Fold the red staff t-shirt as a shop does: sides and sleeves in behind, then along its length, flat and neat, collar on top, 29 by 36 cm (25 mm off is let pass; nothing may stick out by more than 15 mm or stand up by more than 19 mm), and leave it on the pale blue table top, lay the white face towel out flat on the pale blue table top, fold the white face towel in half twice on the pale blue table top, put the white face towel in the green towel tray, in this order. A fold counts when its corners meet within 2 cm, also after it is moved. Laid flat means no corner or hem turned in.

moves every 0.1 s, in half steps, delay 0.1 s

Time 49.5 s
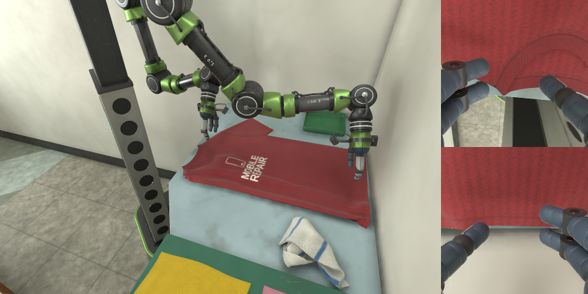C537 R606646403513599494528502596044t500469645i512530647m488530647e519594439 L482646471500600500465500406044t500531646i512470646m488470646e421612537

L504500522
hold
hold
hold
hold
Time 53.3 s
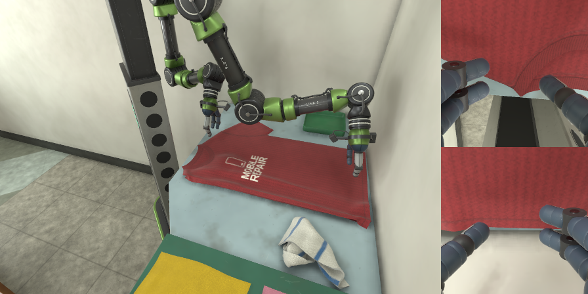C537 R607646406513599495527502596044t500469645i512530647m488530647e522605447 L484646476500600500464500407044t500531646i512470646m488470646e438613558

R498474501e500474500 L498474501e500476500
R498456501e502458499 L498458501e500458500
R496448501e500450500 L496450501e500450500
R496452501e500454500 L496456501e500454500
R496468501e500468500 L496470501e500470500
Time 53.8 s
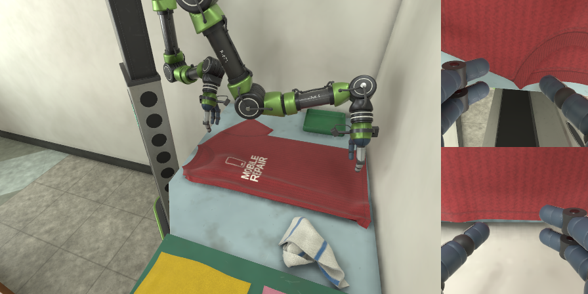C537 R607639406513599495527502596044t500469645i512530647m488530647e522600447 L484640476500600500464500407044t500531646i512470646m488470646e438608558

hold
hold
hold
R502502508t500502500i500498500m500497500 L499504504t500497500i500502500m500502500
R507510517t500504499i500497499m500496499 L498510507t500495499i500503500m500503500
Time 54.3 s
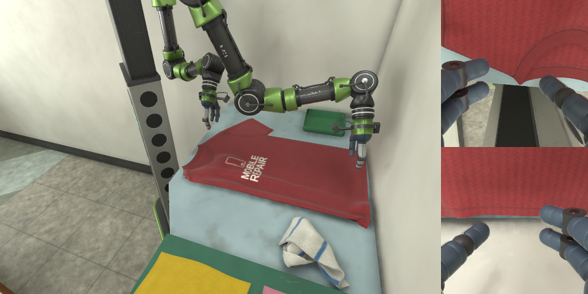C537 R607637406513599495527502596044t500469645i512530647m488530647e522596447 L484637476500600500464500407044t500531646i512470646m488470646e438604558

R519522534501500502500t500515496i500488497m500488497 L498524515t500484496i500511498m500511498
R528532550501500504500t500504499i500497499m500496499 L500534521t500495499i500503500m500503500
R534540559501502504500t500512497i500490498m500490498 L501542525t500503501i500500501m500499501
R536544564503502503500t500493503i500504502m500505502 L502544527500502500500i500496501m500496501
R536546564503502503500 L500546527
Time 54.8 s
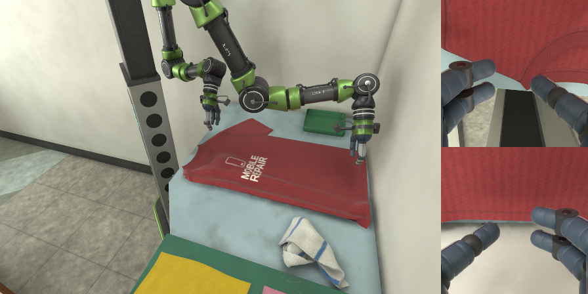C537 R612643414511599495528502596023t500480643i512521645m488520645e525594448 L484643479500600500464500407033t500525645i512475646m488475646e436604560

R536544564503500503500 L500546527
R534544565503500503500 L499546525
R534544563503500503500t500499500 L499548525
R532550557503500503500i500501500 L501554525
R527556548503500503500 L503558522
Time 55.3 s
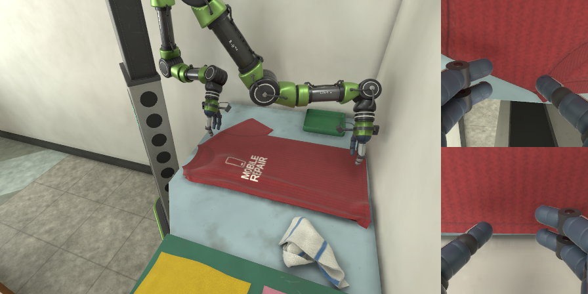C537 R620653427508600497528501596038t500472646i512526647m488526647e534590452 L485653485500600500464500407038t500528645i512473647m488473646e432603564

R516550533503500503500 L501552518500502500500
R508538519 L499540511
R500522508502500501500 L497524505
R499512502 L499514502
R498508501 L498510501
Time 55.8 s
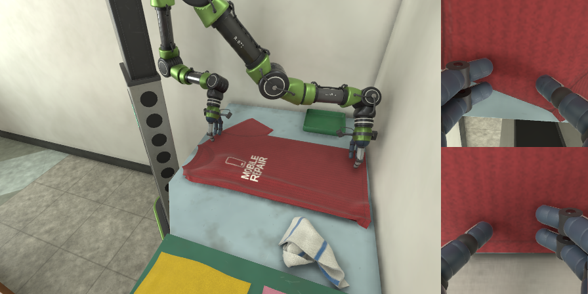C537 R623662433505600499528500596038t500472646i512527647m488526647e541585454 L485662488500600500463500407038t500528645i512473647m488473646e431603565

R498510501 L498512501
R498510501 L498512501
R498510501 L498512501
R498508501 L498510501
R498506501 L498508501
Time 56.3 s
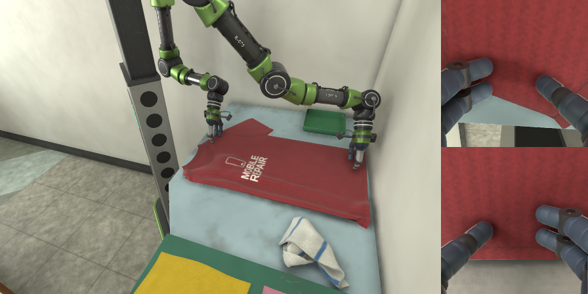C537 R623665433505600499528499596038t500472646i512527647m488526647e542584454 L485665488500600500463500407038t500528645i512473647m488473646e431603565

R496506501
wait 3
Rm500501500 Li500500501
Rt500505500i500496501m500494500 Lt500495500i500504501m500504501
hold
Rt500505500i500495500 Lt500495500i500505500m500505500
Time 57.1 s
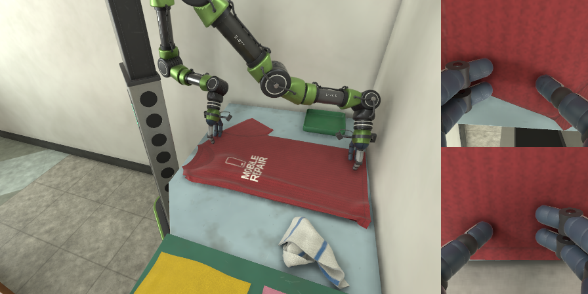C537 R623665433506600499528499596037t500472646i512526646m488526647e543584454 L485665488500600500463500407037t500527646i512473646m488473646e431603565

Rt500505500i500495500m500494500 Lt500495500i500505500m500506500
Rt500505500i500495500m500494500 Lt500495500i500505500m500506500
Rt500505500i500495500m500494500 Lt500495500i500505500m500505500
Rt500505500i500495500m500494499 L496506501t500495500i500505500m500505500
Rt500505500i500495500m500494499 Lt500495500i500505500m500505500
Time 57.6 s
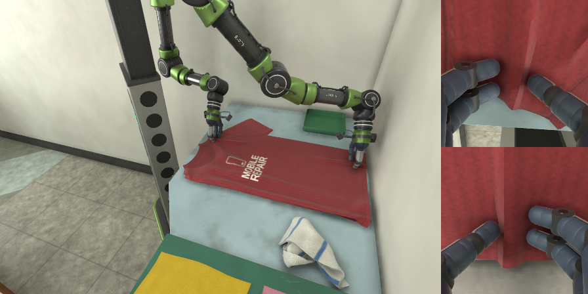C537 R623665433506600499528499596023t500479646i512520646m488517647e543584454 L486665488500600500463500407023t500520646i512479646m488480647e431603565

Rt500505500m500494500 Lt500495500i500504500m500505500
Rt500505500i500496500m500495500 Lt500495500i500504500m500504500
Rt500505500i500496500m500495500 Lt500495500i500504501m500504501
Rt500505500i500496501m500494500 Lt500495500i500504501m500504501
Rt500505500i500496501m500494500 Lt500494500i500504501m500504501
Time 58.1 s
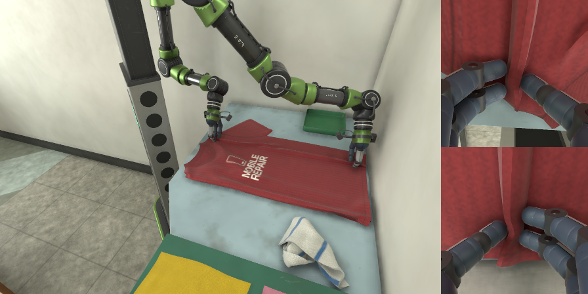C537 R623665433506600499528500596010t500485645i512514646m488510647e543584454 L486665488500600500463500407010t500513646i512485646m488486646e431603565

Rt500505500i500496500m500494499 Lt500494500i500505500m500505500
Rt500506500i500495500m500493499 Lt500494500i500506500m500506500
Rt500506500i500495500m500493499 Lt500493499m500506499
Rt500500499i500495500m500494499 Lt500498499i500506500m500506500
Rt500500499i500494500m500497499 Lt500495498i500503499m500503499
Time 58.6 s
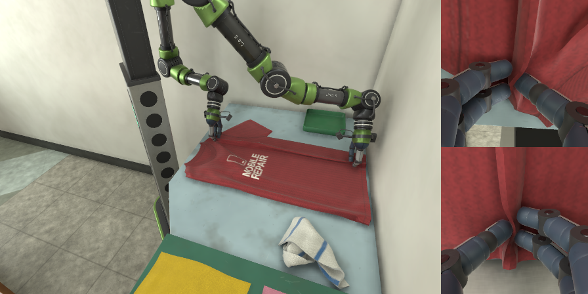C537 R623665433506600499528499596002t500490647i512510647m488506648e543584454 L486665488500600500463500407001t500508647i512489647m488491647e431603565

Ri500493499m500497498 Lt500482491i500514494m500514494
Ri500494499 Lt500470482i500523488m500523488
Rt500511495i500493496m500489495 Lt500465475i500528484m500528484
Rt500523487i500484491m500479489
Rt500533478i500476485m500471482 Li500526485
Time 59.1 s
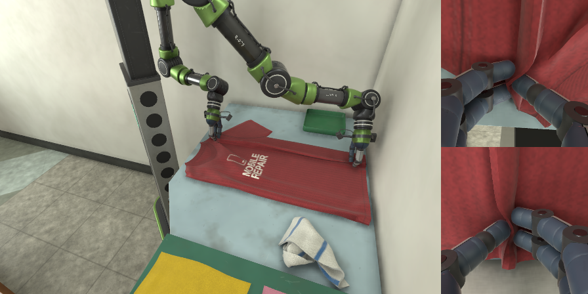C537 R623665433506600499528499596000t500488646i512505647m488505648e543584454 L486665488500600500463500407000t500505645i512492646m488492647e431603565

Rt500532479i500476486m500471483
Rm500472483
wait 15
R494498495 L496500499
R493492492 L494494493
R491478484502500499500 L490480486498500501500
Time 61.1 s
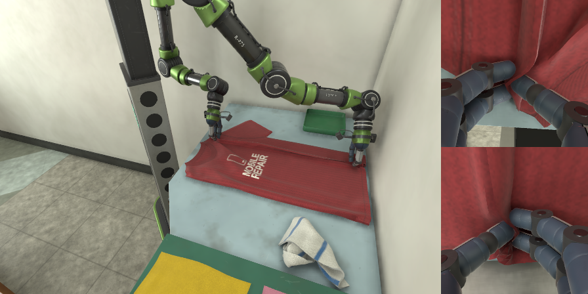C537 R623665433506600499528499596000t500492644i512504645m488503646e542584454 L486665487500600500463500407000t500505645i512492646m488492647e431603565

R489464476504500499500 L487466479497500503500t500468477
R486452467507500496500 L483454470495500506500
R482448460507500496500 L480448462494500508500
R480444454508500493500 L479448458493500511500
R480444454507500496500 L480446454493500511500
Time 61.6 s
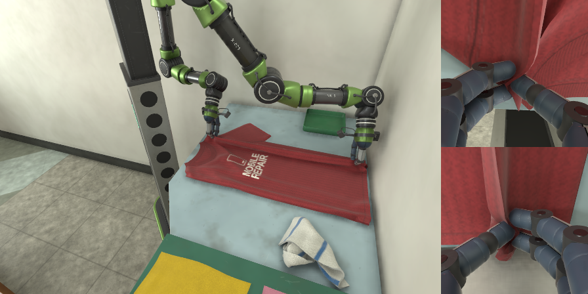C537 R621657427507600503528495596000t500492644i512504645m488502646e537588451 L483657482497600497463496407000t500505645i512492646m488493646e432603564

R479444452507500496500 L482446453493500511500
R479446452507500496500 L480448454493502512500
R479446452508500493500 L479448452493502512500
R479448450508500493500 L478448454493502512500
R479446450508500493500 L477448453493500511500
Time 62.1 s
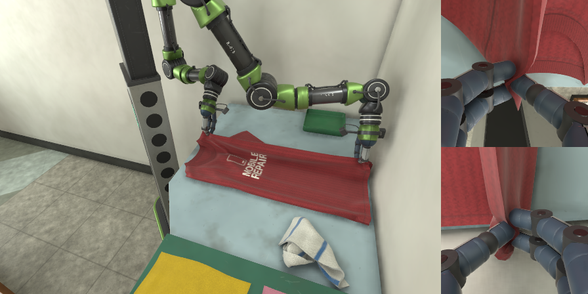C537 R617646417511599509528489595000t500492644i512504645m488502646e531591447 L479646472488599493463489408000t500505645i512492646m488493646e437604559

R479446450507500496500 L477448453493500511500
R477446451507500496500 L479448452493500511500
R479448450507500496500 L480448454491502513500
R479446450509500495500 L480448454491502513500
R479446452509500495500 L480448454493502512500
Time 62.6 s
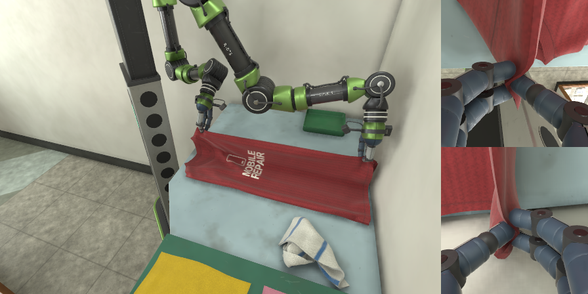C537 R613635406515598514528482594000t500492644i512504645m488502646e528592442 L475635462480597488464481409000t500505645i512492646m488493646e442604553

R479446450507500496500 L479448452493502511500
R477448451507500496500 L479448450493502511500
R477448451507500496500 L479448452491502511500
R479446450509500495500 L479450452493502511500
R479446450509500495500 L477450453493502511500
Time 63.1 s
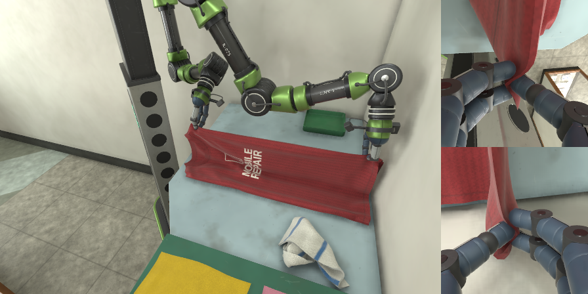C537 R609625396518596520527476593000t500492644i512504645m488502646e528591437 L471624451472595483464473410000t500505645i512492646m488493646e446603546

R479446450509500495500 L479450452493502511500
R477448451507500496500 L477448453491502511500
R477446451507500496500 L479448452491502511500
R477446451507502496500 L477448453491502511500
R477448451507502496500 L479450452493502511500
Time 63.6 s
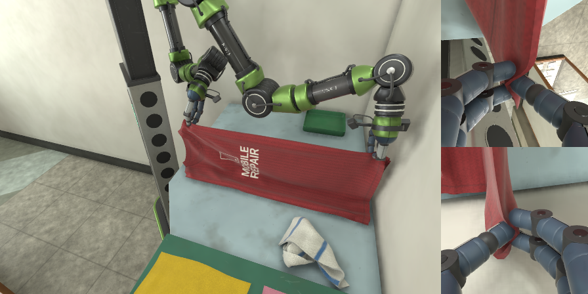C537 R605614386521594526526469591000t500492644i512504645m488502646e529589430 L467614441465591478465466413000t500505645i512492646m488493646e450601538

R480452454507500496500 L480454456492502509500
R482458460508500498500 L482458462494502508500
R485466471506500498500 L485468471495502506500
R490476480 L490478480497502505500
R493486490 L493488492
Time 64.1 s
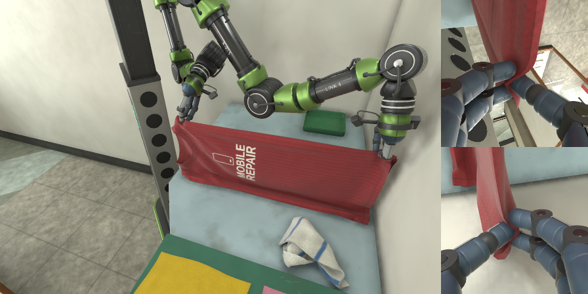C537 R601605377523592530526464589000t500492644i512504645m488502646e530585423 L463605432459588475466460415000t500505645i512492646m488493646e454599530

L495494497
L496498501498500501500
hold
L496500501
hold
